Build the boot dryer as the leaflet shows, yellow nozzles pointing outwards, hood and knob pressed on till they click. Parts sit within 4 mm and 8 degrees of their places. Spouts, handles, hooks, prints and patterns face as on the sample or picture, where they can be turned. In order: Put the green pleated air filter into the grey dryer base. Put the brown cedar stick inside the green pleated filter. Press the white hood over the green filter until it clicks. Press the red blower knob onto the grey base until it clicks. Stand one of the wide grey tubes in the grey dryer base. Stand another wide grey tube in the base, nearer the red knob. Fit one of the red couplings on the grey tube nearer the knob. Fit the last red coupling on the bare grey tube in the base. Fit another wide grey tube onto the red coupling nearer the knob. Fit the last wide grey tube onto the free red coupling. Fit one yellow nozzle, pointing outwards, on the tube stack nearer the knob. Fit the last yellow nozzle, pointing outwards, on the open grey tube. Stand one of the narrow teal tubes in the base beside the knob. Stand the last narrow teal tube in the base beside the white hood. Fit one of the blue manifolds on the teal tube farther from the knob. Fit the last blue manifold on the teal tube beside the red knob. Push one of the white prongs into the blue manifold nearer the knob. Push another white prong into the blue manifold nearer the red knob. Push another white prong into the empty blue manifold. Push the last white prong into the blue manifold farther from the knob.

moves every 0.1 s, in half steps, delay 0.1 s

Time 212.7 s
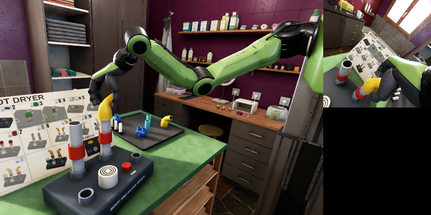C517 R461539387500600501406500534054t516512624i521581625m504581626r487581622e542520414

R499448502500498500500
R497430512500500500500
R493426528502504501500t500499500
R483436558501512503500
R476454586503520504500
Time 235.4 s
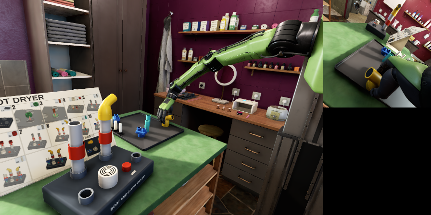C517 R518595500501600500437500422034t514521624i521570626m504570626r488565622e574502487

R491498487500496500500
R488498483500496500500
R488500479
R488500479
R490500484500502500500
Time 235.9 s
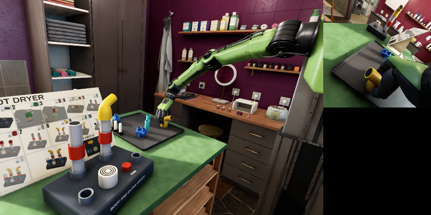C517 R516595496500600500440500420034t514521624i521570626m504570626r488565622e572501487

R492502489
R496502494
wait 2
Rt501510498i500494498m500496499
Rt500503500i500498500m500499500
R500504500500502500500t500499500i500501500m500501500r500501500
R500506500500504500500t500498500i500502500m500502500r500503500
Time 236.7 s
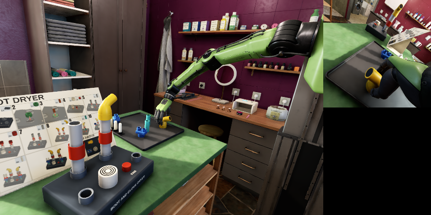C517 R514595494500600500439500421035t514521624i521571626m504571626r488565622e572500486

R500510500500508500500t500497500i500503500m500504500r500504500
R500512500500510500500t500496500i500504500m500504500r500505500
R500514500500510500500t501490500i500511500m500511500r500514500
R500512500500510500500t501492500i500509500m500508500r500514500
R500510500500510500500t501496500i500505500
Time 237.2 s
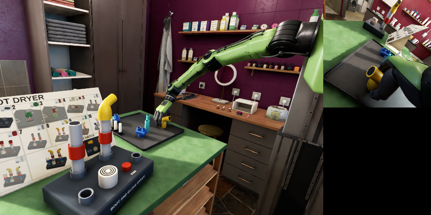C517 R514598494500600500434500425047t514515625i521577626m504577626r488572622e573502487

R500506500
R500502500500502500500t500501500
Rt500501500
R500500500
hold
Rt500504500i500497500m500495500r500496500
R499498502t500505500i500496500m500494500r500495500
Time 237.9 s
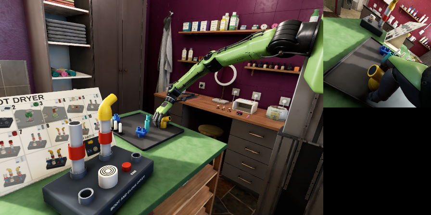C517 R514599494500600500430500428056t515511625i521582626m504582626r488583622e573503487

Ri500495500r500495500
Rt500504499i500494499m500494499r500495500
Rt500504500i500494500m500494500r500494500
Rt500504500i500494500m500494500r500494500
Rt500504500i500495500m500495500r500494499
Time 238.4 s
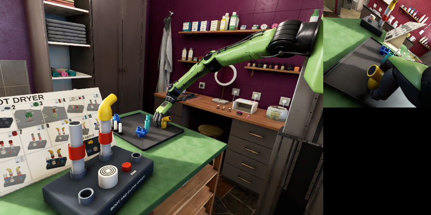C517 R514599494500600500430500428041t515518624i521574626m504573626r488574622e573503487

Rt500505499m500498499r500494500
Rt501518497i500491498m500496498
Rt502530492i499484496m500492497r500497500
Rt503533490i499482495m500490497
Rt503533490i499479494m501488497r500498500
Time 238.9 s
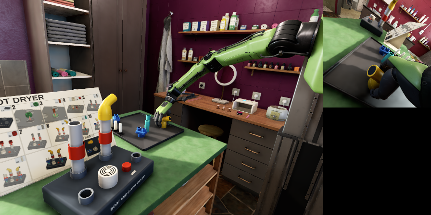C517 R514599494500600500430500428036t515520624i521572626m504571625r488567622e573503487

Rr500497500
R498498499r500498500
R500490500500492500500
R500480500500484500500
R500468500500476500500
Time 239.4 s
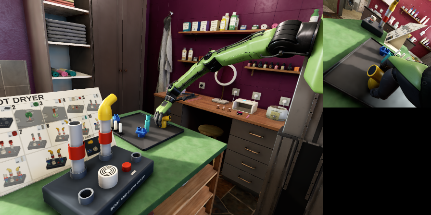C517 R513598494500600500433500426036t515521624i522572626m504571626r488564622e573502487

R497460496500472500500
R479450488500472500500
R460442476500476500500
R439442461499488502500
R425448452499500502500
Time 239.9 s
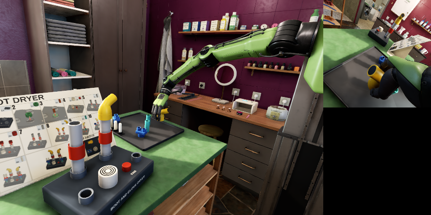C517 R508586491500600500451500413036t515521624i522572626m504571626r488564622e567496484

R420454445498510504500
R418454444498514504500
R419456442497516505500
R422456442499518506500
R422456442497520510500
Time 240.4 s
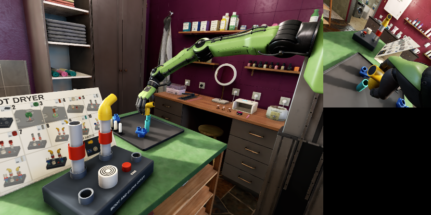C517 R486574477496600499442497418036t515521624i522572626m504571626r488564622e557489478

R421454448496522513500
R426460466495524520500
R430466488497526523500t504532490m500488496
R437472505498526526500
R442474514498526526500
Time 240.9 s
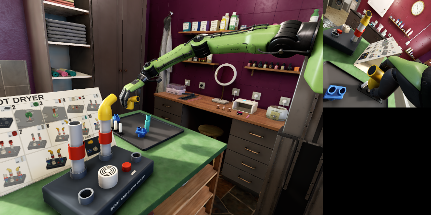C517 R466563468481598499428485432036t515521624i522572626m504571626r488564622e552485474

R447478521498528526500
R453478524497528523500
R456480525497528523500
R460480527498530521500
R462480528497530521500
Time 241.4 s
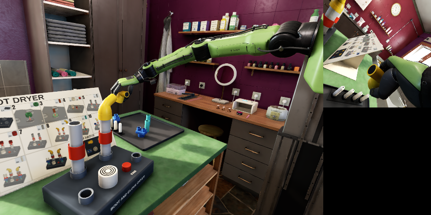C517 R452557474461592504418467453036t516521624i522572626m503571626r488564622e554489475

R464480527497532519500
R469484527496532518500
R473486527497532516500
R477488529496532513500
R481490526494532513500
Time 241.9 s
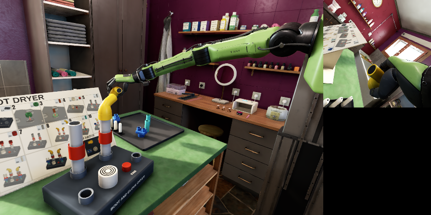C517 R443553482450585515414453479036t516521624i522572626m503571626r488564622e555495474

R488494514496520507500
R496498505
hold
R500498500500500500500
R500498500499502502500t502532489
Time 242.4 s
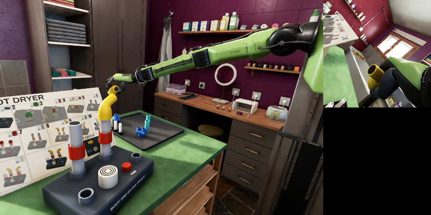C517 R441552485448583519415449490036t516521624i522572626m503571626r488564622e555499473

R496496509498514504500
R491496518495528506500
R491498518492534507500
R494502517490534506500
R498504513491534505500
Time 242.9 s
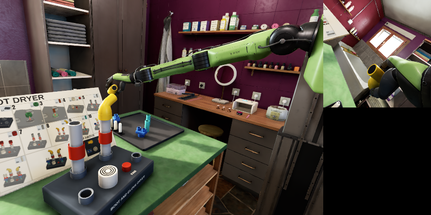C517 R439551489449582526417445509035t516521624i522572626m503571626r488564622e554502471

R500506509490534502500
R504508502488534501500
R507510499487534498500
R511512492487534496500
R512512486487534494500t501532490m502488496
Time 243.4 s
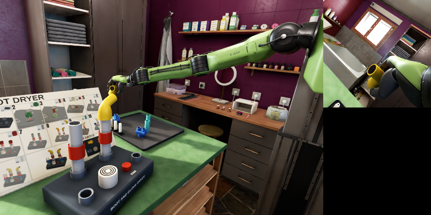C517 R440554491457585532425447540035t516521624i522572626m503571626r488564622e552508465

R513514478486532493500
R517516470485530490500
R519514462484530488500
R519512456482528487500
R521510448480528486500
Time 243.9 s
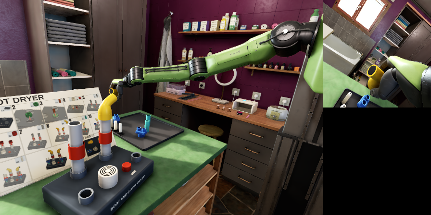C517 R445558483474592529437461567036t515521624i522572626m505571626r488564622e548512456

R522506442481526484500
R522496433480524481500
R521484426480522481500
R517462419481516484500
R514442418483510485500
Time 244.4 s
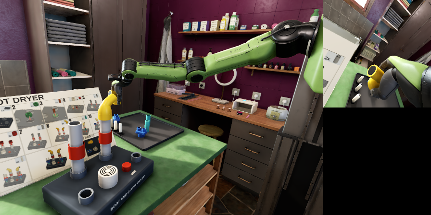C517 R451558465493599515449484585036t515521624i522572626m505571626r488564622e543512444

R510430420487504491500
R509426422489498495500
R511426423493492496500
R513424424492490498500t504532490
R516426427494490499500
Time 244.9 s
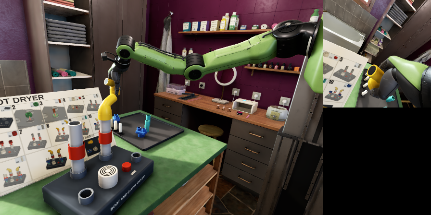C517 R454539444500600505448495585036t515521624i522572626m505571626r488564622e539508437

R517430433494488499500
R517442448494490499500
R511456463496492498500
R505476480
R501492494498498499500
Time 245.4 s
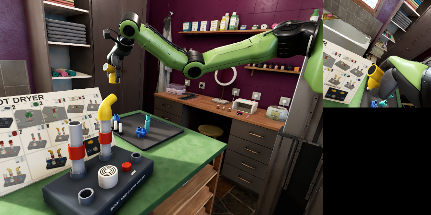C517 R458524430500600500441500581036t515521624i522572626m505571626r488564622e537506433

hold
hold
B501500501
B505500510
B512500527
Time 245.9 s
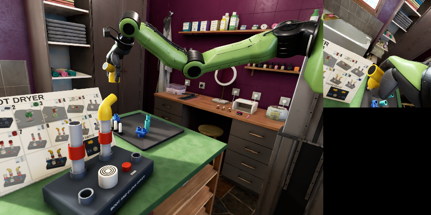C517 R457524429500600500440500580036t515521624i522572626m505571626r488564622e537506432

R499500493 B521501546
B527501558
R500502487 B529501560
B527501557
B522501548
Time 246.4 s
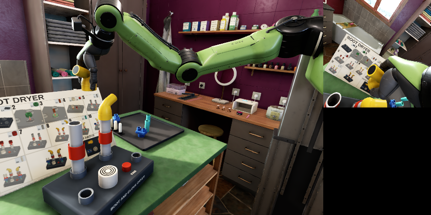C517 R448525381500600500427500568036t516521624i522572626m505571626r488564622e527506403

B515500532
R501496507 B506500513
R498498508
hold
hold
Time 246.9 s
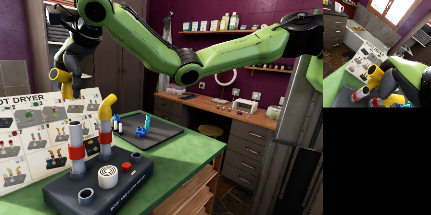C517 R447524362500600500422500562036t516521624i522572626m505571626r488564622e523506385

R502498496
hold
hold
hold
R501500503
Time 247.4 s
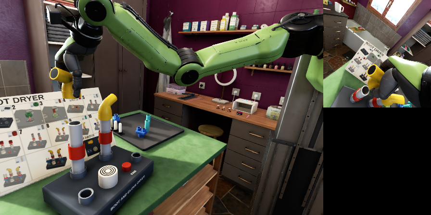C517 R447524362500600500422500562036t516521624i522572626m505571626r488564622e523506385

R500514500501504498500
R500530500499506497500
R499542502501508498500
R501546503500508500500
R501546503500508500500
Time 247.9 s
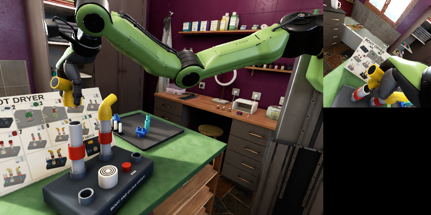C517 R447531362501600500424501565036t516521624i522572626m505571626r488564622e523507385

R502540501500506500500
R503532499500504500500
R501528498500504500500
R500520500
R500516500
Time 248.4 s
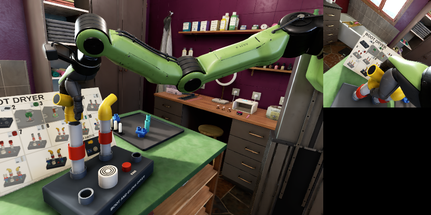C517 R447540362502600500428501569036t516521624i522572626m505571626r488564622e525511385

hold
hold
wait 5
R501498503500502500500
R501500503
R499502502500502500500
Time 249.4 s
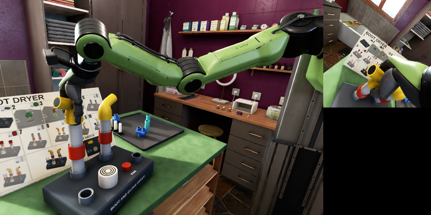C517 R447542362502600500428501569036t516521624i522572626m505571626r488564622e525512385

R500508500
R501510498
R501510498
R500508500
R502510501
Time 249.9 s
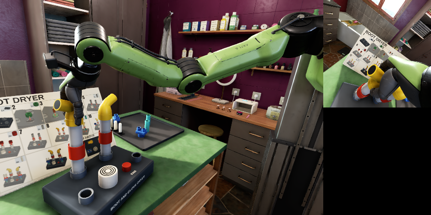C517 R447544363502600500429501570036t516521624i522572626m505571626r488564622e525512384

R500512500
R500512500
R500512500
R500512500
R500514500
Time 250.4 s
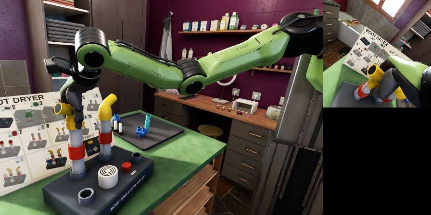C517 R447546363502600500429501570036t516521624i522572626m505571626r488564622e526513384

R500514500
R500512500
R500514500
R500518500
R500522500
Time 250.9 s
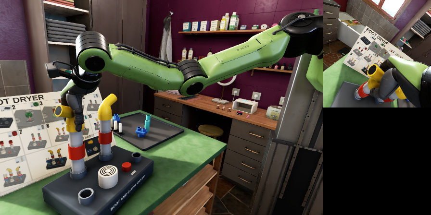C517 R447548363501600500429501570036t516521624i522572626m505571625r488564622e526514385

hold
R498520499
R498516499
R498512499
R498510499
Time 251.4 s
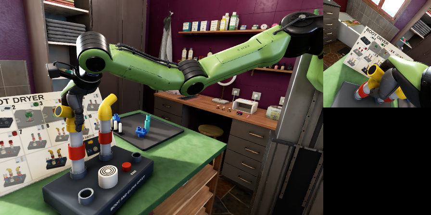C517 R447548363501600500429501570036t516521624i522572626m505571625r488564622e526514384

R498506499
R500506500
R500506500
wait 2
R500504500t502517496i499489497m500494498
Rt500499500i500499500m500499500
Rt500499500i500501500m500501500r500502500
Rt500498500i500503500m500503500r500503500
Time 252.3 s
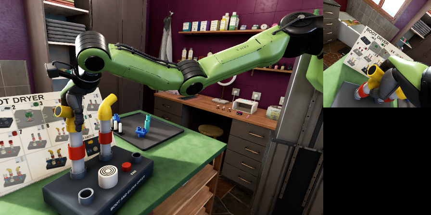C517 R447548363501600500429501570038t516518624i522573626m504571625r488564622e526514384

Rt500498500i500504500m500504500r500505500
R500500500t500493500i500508500m500508500r500511500
R500498500m500508500r500511500
Rt499496500i499504500r500511500
Rm500502500
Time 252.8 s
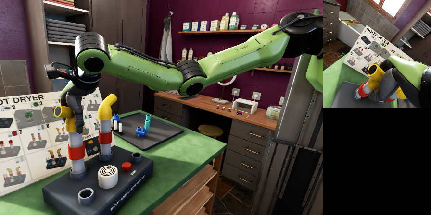C517 R447548362502600500429501570054t516512624i522581626m504580626r488577622e526514384

Rt499501500
R500496500t500501500
R502482501
R502466501500498500500
R500448500500496500500
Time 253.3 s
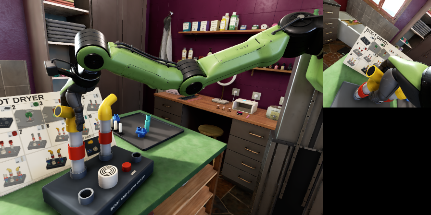C517 R447546363502600500429501570054t515512624i521581626m504581626r488581622e526513384

R501436498500494500500
R501428498500492500500
R502426501500490500500
R502436501500490500500
R500456500500492500500
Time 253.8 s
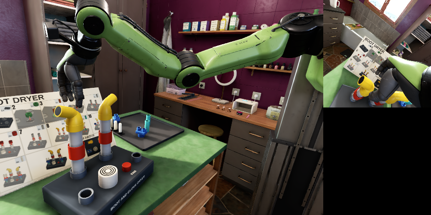C517 R447529363501600500424501565054t515512624i521581626m504581626r488581622e524508385

R500478500
hold
hold
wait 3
R501502498
hold
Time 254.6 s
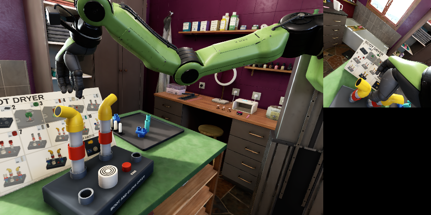C517 R447525363502600500422501563054t515512624i521581626m504581626r488581622e523505385

hold
hold
B500500497
B500500490
B500500478
R500500504 B500500465
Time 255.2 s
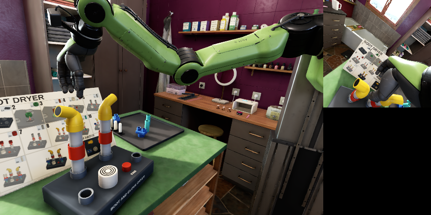C517 R447525366502600500423501564054t515512624i521581626m504581626r488581622e523506386

B500500454
B500500445
R499498502 B500500437
B500500430
R501498503500500500500 B500500425
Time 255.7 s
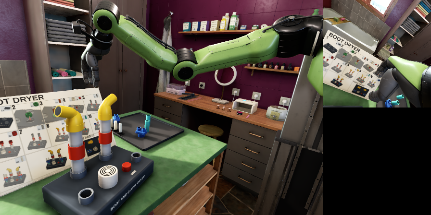C517 R446525405502600500437501578054t515512624i521581626m504581626r488581622e524506408

B500500421
B500500419
B500500419
B500500421
B500500425
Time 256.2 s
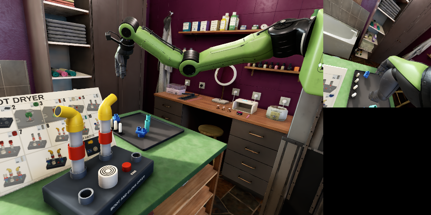C517 R460525463502600499462501593054t515512624i521581626m504581626r488581622e536505442

B500500431
B500500438
B500500446
R500500496 B500500456
B500500467
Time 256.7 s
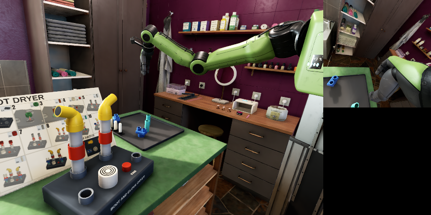C517 R483525505501600499485501599054t515512624i521581626m504581626r488581622e552505468

B500500478
R499500497 B500500489
R498500495
hold
hold
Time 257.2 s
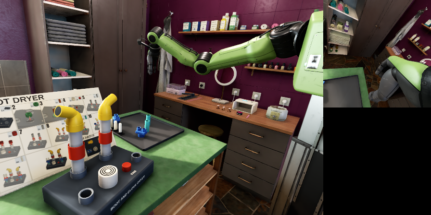C517 R489525513501600499490501600054t515512624i521581626m504581626r488581622e559506475

hold
hold
hold
Rt500496501i501506501m500503500r500497499
Rt500487501i501514501m500510501r500478491
Rt500480500i502517500m501519501r501463472
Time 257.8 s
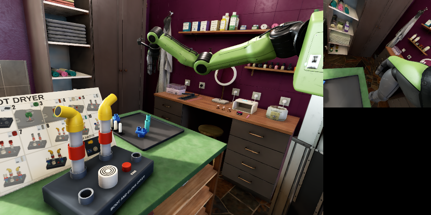C517 R489525513501600499490501599056t515512625i521583626m504582626r488581622e558506475

Rt500480498i502515499m502521500r503464456
Ri502510498m502515499r502482457
Ri501507498r501495473
Rr500501490
Rr500500496
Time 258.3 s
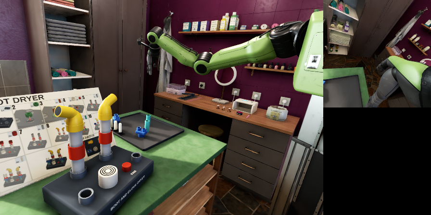C517 R489525513501600499490501599096t515488623i524604625m506606626r490540570e558506475

hold
hold
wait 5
R496518494t500512501i500489501m500493499
R493540488502502501500t500517501i500485501m500488499
R492562480t500515501i500486501m500489500
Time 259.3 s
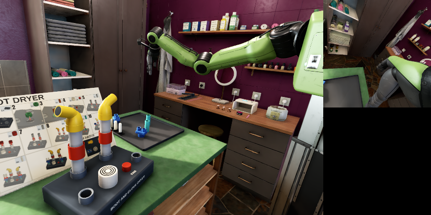C517 R489526512501600499490501600096t515490623i524603625m506605626r490540566e559506474

R494574477502504501500t500513500i500488500m500487500
R496586471502502501500t500514500i500488500m500487500
R498596468t500513500i500489500m500488500
R501600467500498500500t500505500i500490500m500488500
R505602467500496500500t500502500i500495500m500495500
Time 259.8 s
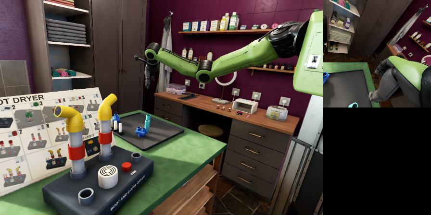C517 R488547506501600500492500600053t515515624i524581625m506584625r490540566e561517471

R510600467500494500500t500502500i500496500m500495500
R511594470499494502500m500496500
R511584474499494502500i500497500m500498500
R510570480499492502500t501512498i499493499m500494499r500500498
R506554487500490500500t500503500i500498500m500498500r500500499
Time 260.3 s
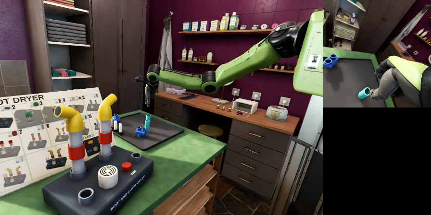C517 R490572498500600500487500599042t515518624i524574626m506575625r490540566e568528467

R503540495500492500500t500499500i500502500m500500501
R501522498m500502501r500500501
R498508499500498500500
R498500499
hold
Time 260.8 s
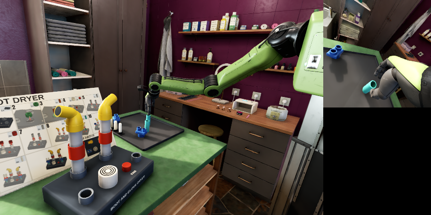C517 R491581497500600500482500598039t515520624i524574625m506574626r490540566e570532466

hold
hold
R500498500
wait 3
R501514503500498500500
R503528504500494500500
R502534501500492500500
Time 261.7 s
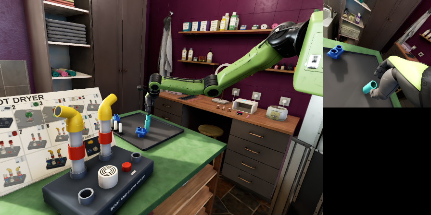C517 R491582497500600500481500598040t515519624i524574625m506574626r490540566e570532466

R500528500500492500500
R500522500500494500500
R500514500500494500500
R501508498
hold
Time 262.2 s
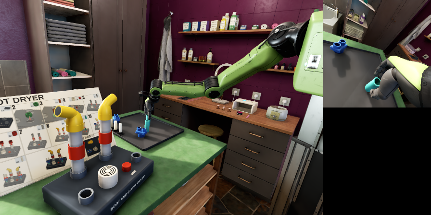C517 R491589497500600500475500597040t515519624i524574625m506574626r490540566e572533465

hold
hold
R500500500t500505500i500495500m500494499
hold
R501500498i500495500
R501500498t500504500i500495500m500496500
